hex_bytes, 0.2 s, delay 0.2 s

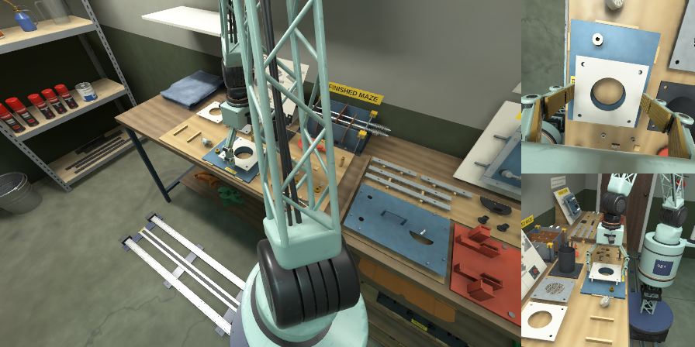R -73 627 687, 0 100 0, 55 0 83, 155. Base. Camera 678, 0 74 67, 100 0 0

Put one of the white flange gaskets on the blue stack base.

7FE802828800800800278800800800
